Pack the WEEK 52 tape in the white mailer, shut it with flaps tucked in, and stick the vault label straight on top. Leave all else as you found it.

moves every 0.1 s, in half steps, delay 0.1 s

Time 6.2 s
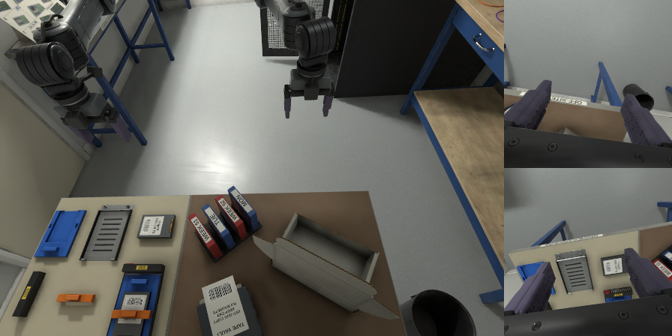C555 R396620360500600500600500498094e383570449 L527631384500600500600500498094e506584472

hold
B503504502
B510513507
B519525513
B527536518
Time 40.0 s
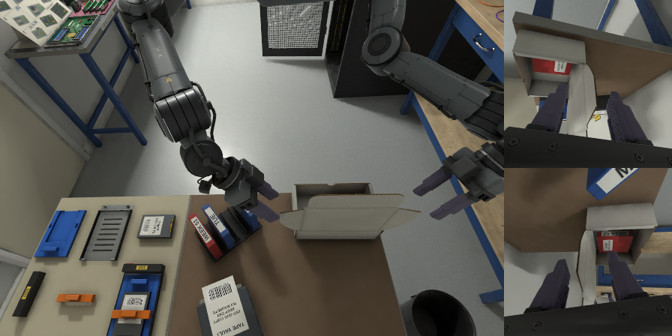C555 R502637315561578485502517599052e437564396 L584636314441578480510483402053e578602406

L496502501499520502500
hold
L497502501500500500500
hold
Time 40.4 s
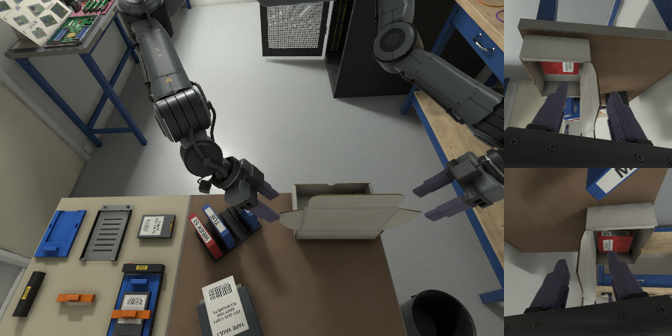C555 R502637315561578485502517599052e437564396 L583637314438577488498482402053e583598402

hold
hold
hold
R509512497 L492510497
R518522496 L484520497
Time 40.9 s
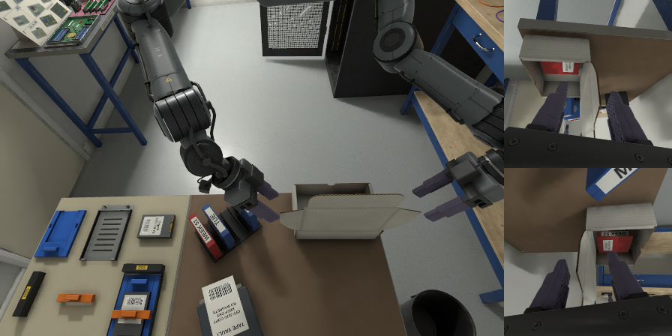C555 R502637315561578485502517599052e437564396 L583637313438577488498482402053e583598402

R522526497 L482526498
R520526496 L480526497
R521526494 L478526495
R521524494 L480524496
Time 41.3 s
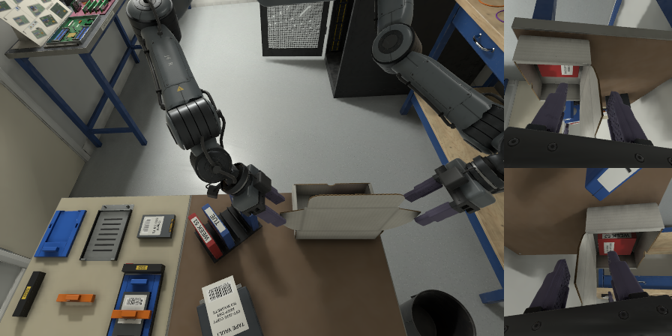C555 R506642314561578485502517599052e442567395 L579642313438578488498483402053e583599403

R511514497 L491514497
L496504499
R498500499
R500500500500500500460 L500500500500500500460
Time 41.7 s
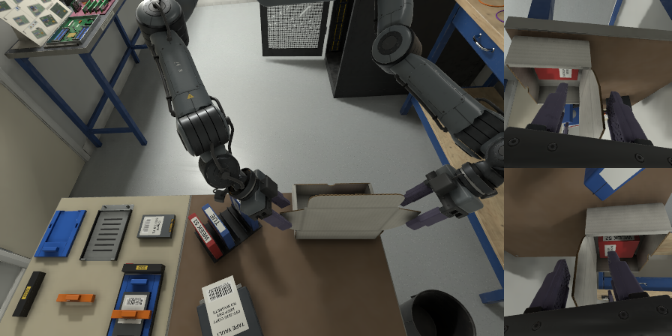C555 R509645313561578485502517599052e445569394 L577645312438578488498483402053e583600404

R502500501500500500460 L500500500500500500460
R500500500500500500460 L500500500500500500460
hold
hold
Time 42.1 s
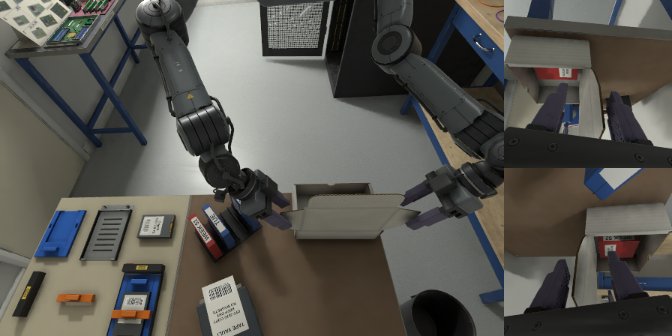C555 R509645313561578485502517598052e445569394 L577645312438578488498482402053e583600404

R500500500500500500460
hold
hold
hold
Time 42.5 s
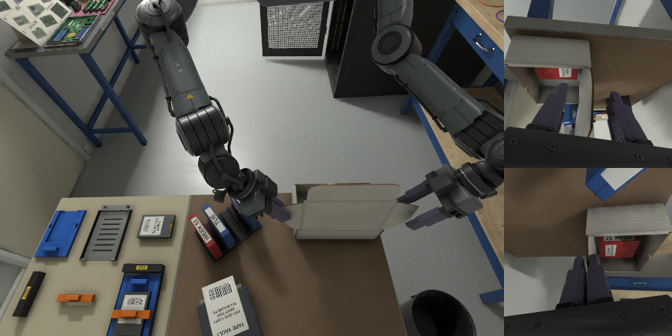C555 R509645313561578485502517599007e445569394 L577645312438577488498482402053e583600404

L500500500500500500460
hold
hold
hold
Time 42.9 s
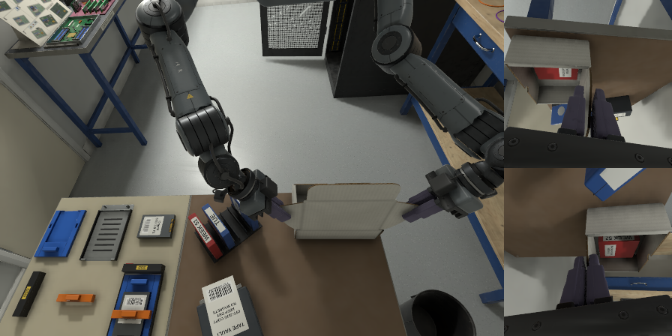C555 R509645313561578485502517599006e445569394 L577645312438577488498482402013e583600404

hold
hold
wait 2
Le509498497
Le521494494
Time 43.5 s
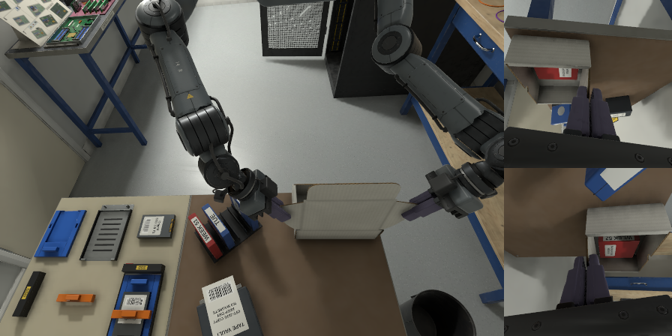C555 R509645313561578485502517599006e445569394 L577645312438578488498483402006e583600404

Le527492494
Le530490493
Le534488492
Le539486492
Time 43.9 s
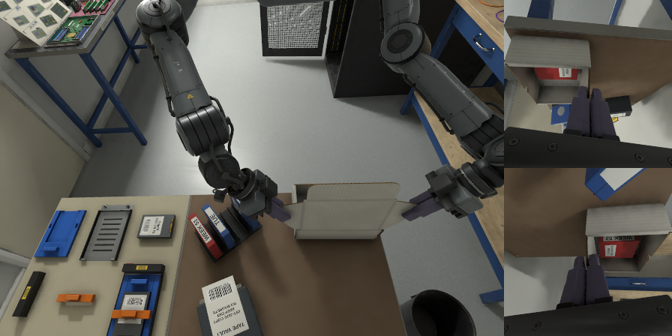C555 R509645313561578485502517599006e445569394 L577645312438578488498483402006e589598402

Le540484492
R501502503499508497500 L499500504499490502500
R501504509499524496500 L499502508499476504500e471534518
R499504515498534493500 L496504513500466506500e449544527
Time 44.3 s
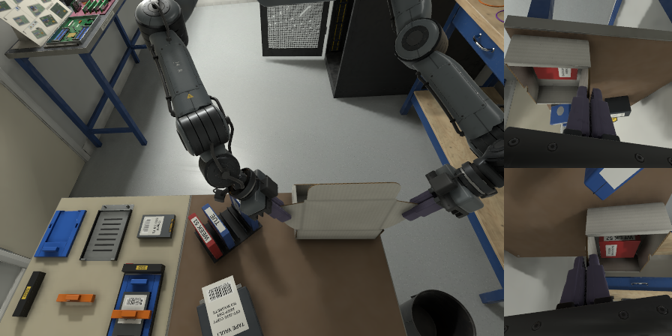C555 R509645313561578483505517598006e444570395 L577645312438577486501483402006e594597401

R501504515499536491500 L496504513499464508500e437544532
R502504513499538491500 L496504513499464508500
R504502512498536493500 L494504513500462506500
R507502511498536493500 L494504513500462506500
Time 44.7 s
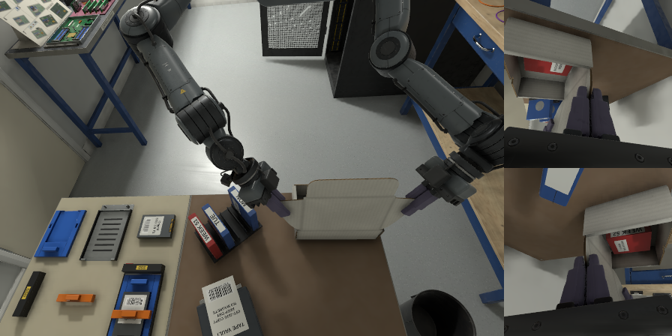C555 R509646316558574466532517593006e430576402 L577645315440574469527483405006e582606408

R509502511498536493500 L492504512498464506500
R509502509498536493500e484518516 L491504509498464506500
R509502509498536493500 L491504509500464506500e475548557
R509502509499536491500 L491502509499462508500e492552561
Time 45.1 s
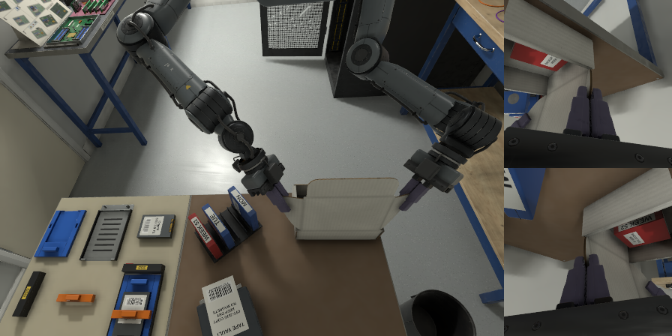C555 R510646319550571451557516581006e425581406 L576646318448571453553484417006e571615418

R512502508499536491500 L491502509497464508500e507554568
R512502508498536493500 L491502509498464506500e519552570
R512502508498536493500 L491502508500464506500e527550570
R513502506498536493500 L489502507499464508500e528544566
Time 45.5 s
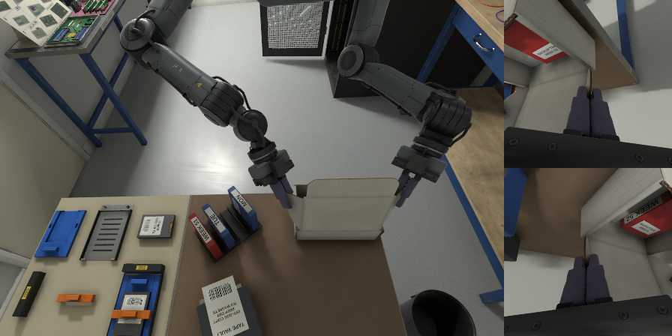C555 R512647321539568437578512561006e424586409 L574647320459568439575487435006e572626432

R513502506498536493500 L489502507497464508500e523536563
R513502504500536494500 L487502506497464508500
R513502504500536494500 L487502506497464508500
R513502504498536493500 L488502504497464508500
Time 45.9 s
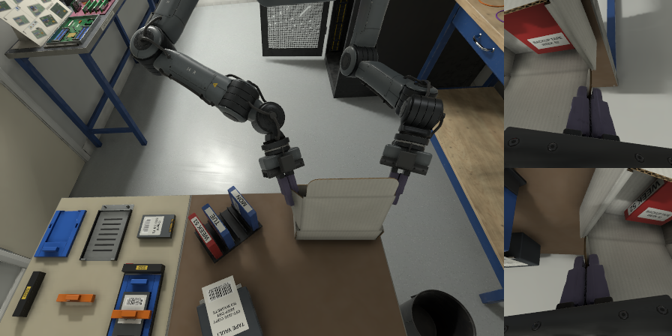C555 R515647322523565428592508537006e429591408 L571647321473565429591492459006e578634445

R516504503496536492500 L490502505497464508500
R514504503494534492500 L490504505496464507500
R514506503492534491500 L488504504493466508500
R513508504488532492500e536502487 L489508507489468509500
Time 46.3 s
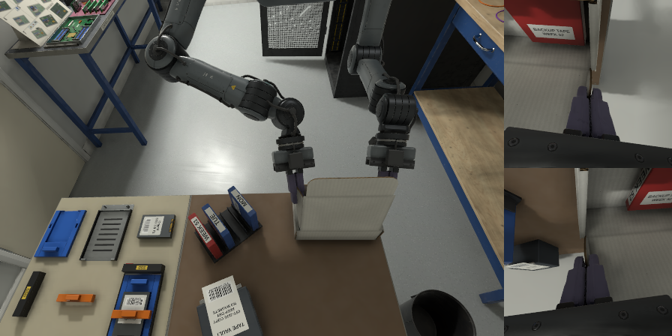C555 R517647323507562422599502511006e436597408 L569647322490563423599497485006e586637451

R512510508484530492500e535486478 L491510509482470509500
R511516510477520494500e531468470 L494514513477478507500
R508520513469508498500e534448463 L497520514470488503500
R503524516466502501500e548436457 L501522515466496499500
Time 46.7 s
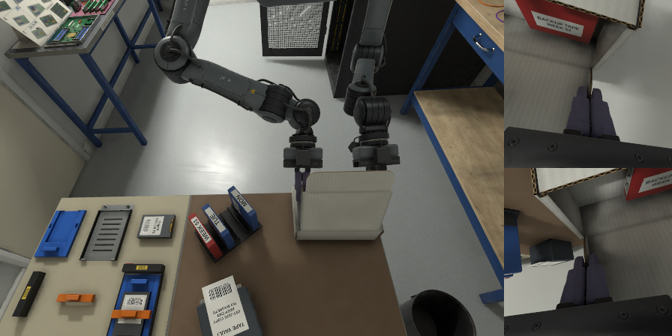C555 R520649325493551414599496489006e443594404 L566649324503551414600504506006e588638456

R502526513464500501500 L502524513465500499500
R501526511464500501500 L503524509464500501500
R499526508463500503514 L501522509464500501500
R499518504474498502500 L502516507475500500500
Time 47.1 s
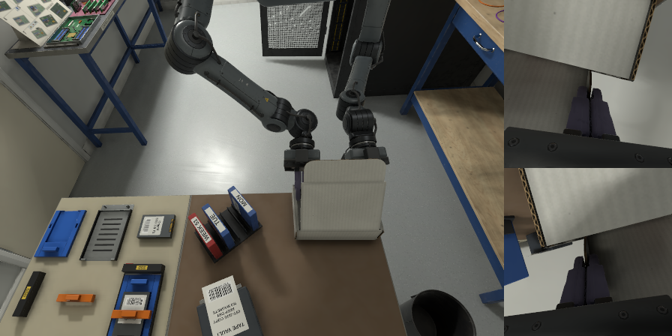C555 R520654328491526404599493489006e458582395 L566654327505526403600507506006e590640465

R500508500489498501500 L501506503490500499500
L498500499498500499500
hold
L500500500
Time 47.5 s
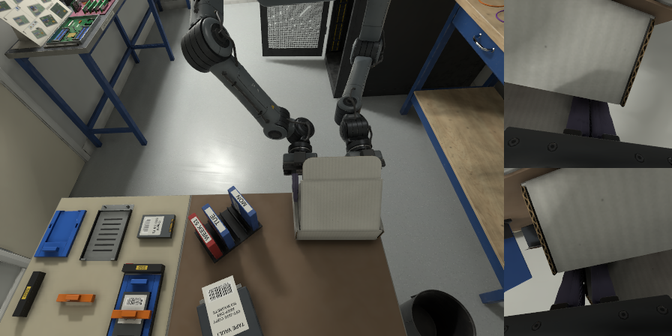C555 R520656329492514401599492491020e467582394 L566656328504514401600507505006e591640467

hold
hold
R504494533499500502500
R508486564503498505513
R513470563508490513500
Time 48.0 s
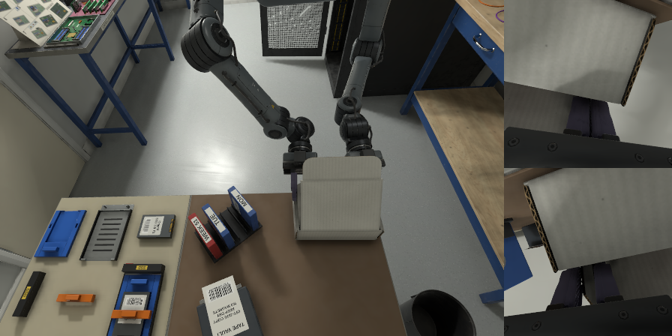C555 R520656331492514401599493491021e467581394 L566656328504514401600507505006e591640467

R514456547511484523500
R515450539514480528500
R516452535516478528500
R515452530516480528500
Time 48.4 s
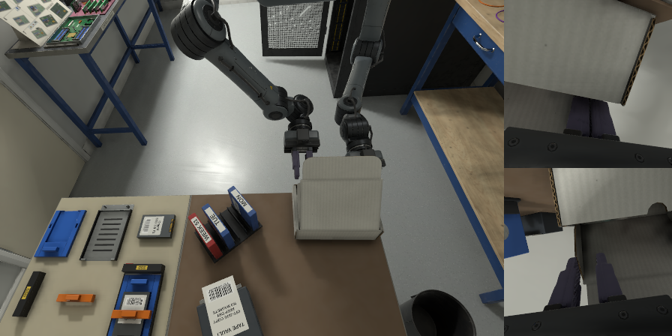C555 R523648343500522402600508501031e464570391 L567656328504514401600507505006e591640467

R518454527516480528500
R520458522516480527500
R521460513515480526500
R524462504515478526500
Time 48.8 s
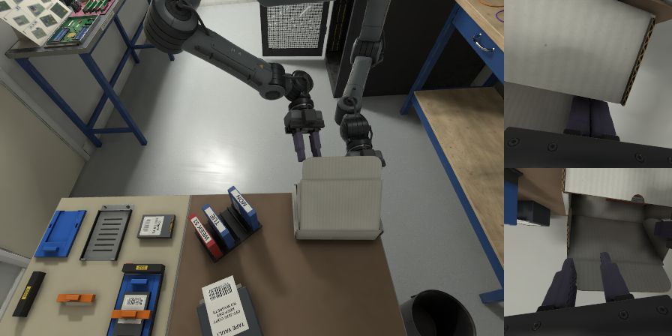C555 R527637349509535407594527519034e448568393 L567656328504514401600507505006e591640467

R527466496515478526500
R527468490513480525500
R526468485513482525500
R526468479513482525500
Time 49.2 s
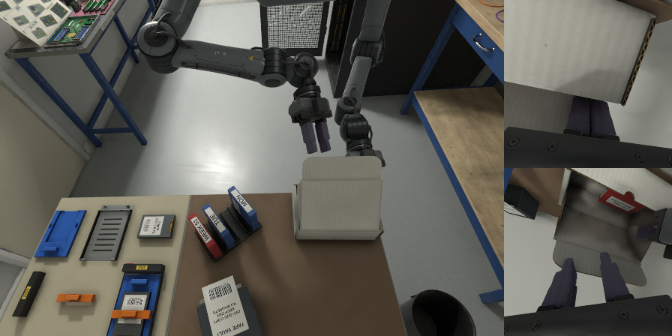C555 R533630349515548413583542537034e436589404 L567656328504514401600507505006e591640467

R528468473513482525500
R529468470513482525500
R527468469515480526500
R527470469514480528500
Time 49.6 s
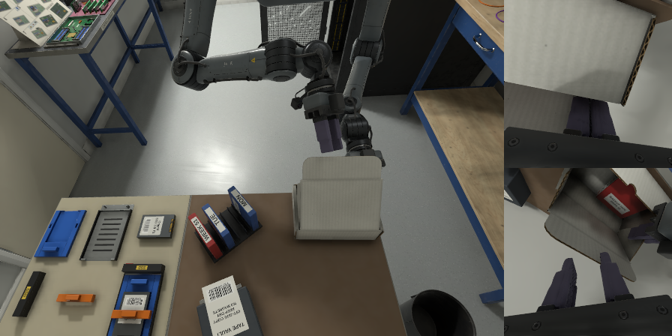C555 R539624344516560422566552553034e450613415 L567656328504514401600507505006e591640467

R529472470514480528500
R528478472516480528500
R529490476516482528500
R532500481514480528500
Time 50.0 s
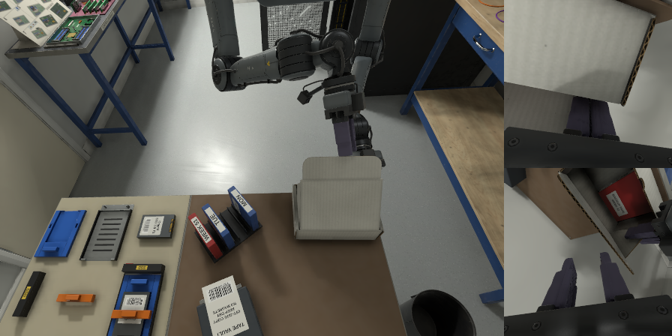C555 R545618337514572432545556569034e477618418 L567656328504514401600507505006e591640467

R531510483514480528500
R530524485516480528500
R530532485516480528500
R528536491513482525500
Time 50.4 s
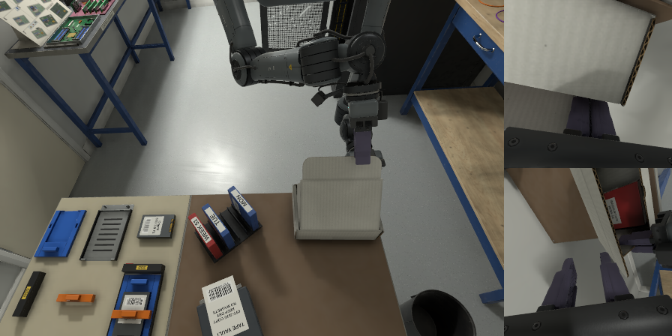C555 R552621333507582443521554581034e491610414 L567656328504514401600507505006e591640467

R524536497512484521500e524460478
R516534508508490513500
R508528515503496505500
R502530520
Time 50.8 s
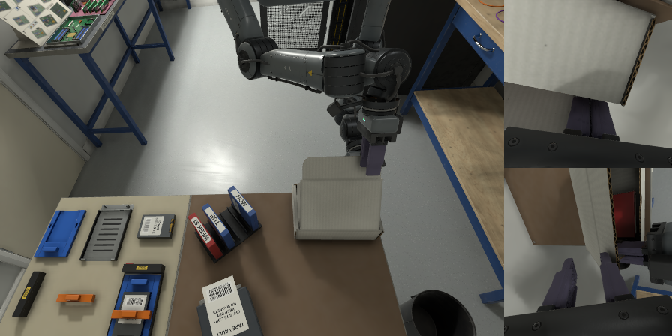C555 R557628332499587451503549587033e496602410 L567656328504514401600507505006e591640467

R501534517
R501538511
R501540504
R498536499
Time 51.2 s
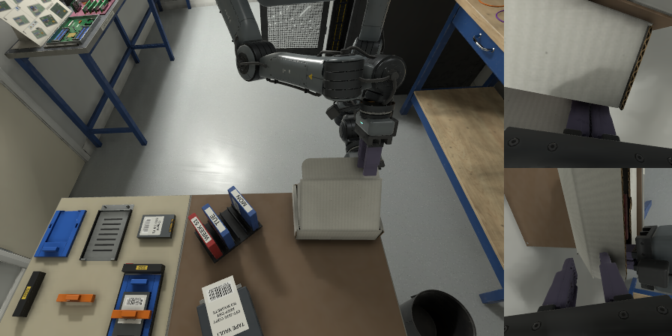C555 R558634336499587451502549587033e494605412 L566657328504514401600507505006e591640467

R499524497
R498506499
R499490504
R498484506 L501496498500500500514
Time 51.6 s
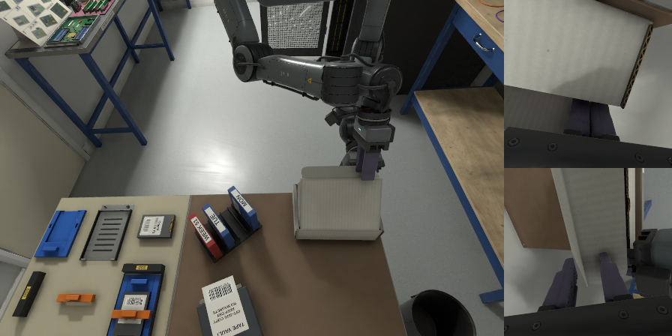C555 R558638335499587451502549587032e492605411 L566657328504514401600507505006e591640467

hold
hold
hold
hold
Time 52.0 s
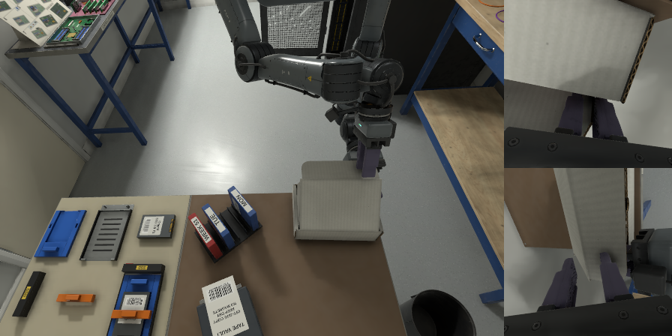C555 R558636336499587451502549587033e494606412 L567656328504514401600507505020e591640467

hold
R500500500 L497500522
L496496558
L504492575503502499500
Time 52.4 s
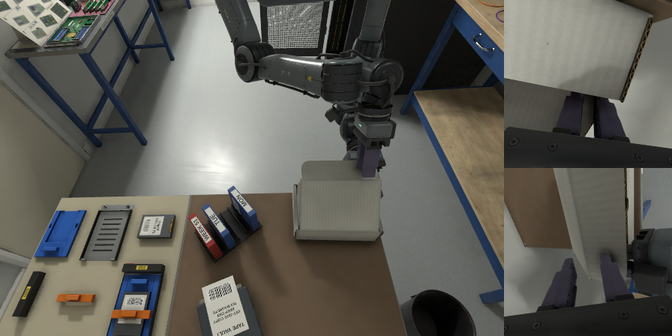C555 R558636336499587451502549587034e494606412 L566656329504514401600507505020e591640468

L522492568506508496500
L542494537511516493500
L562498504518522491500
L558500477522526491480
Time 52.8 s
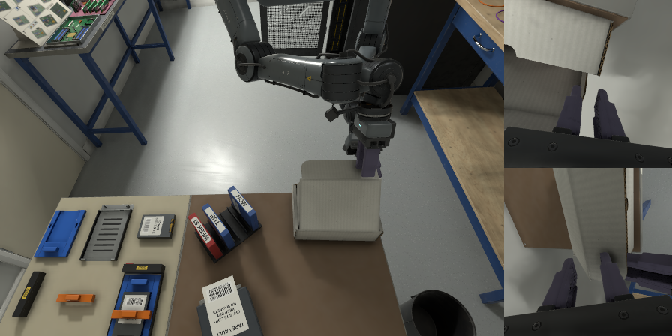C555 R558636336499587451502549587033e494606412 L571654343498519402600504499020e601640481

L540500463522528491500
L519502456523530489500
L508504452523530489500
L504504449523528489500
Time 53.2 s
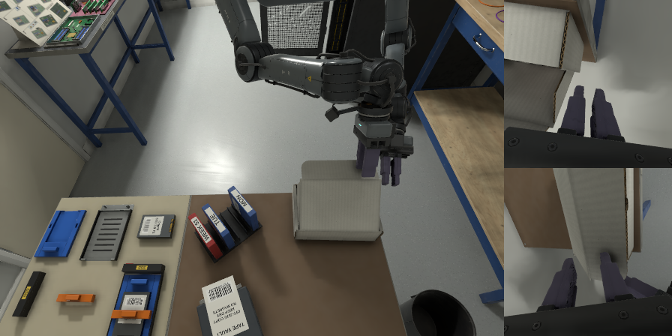C555 R558636336499587451502549587033e494606412 L580655336481536409598498479006e619636472

L502504450525528489500
L501504452525528489500
L499504451523530489500
L494506448523530489500
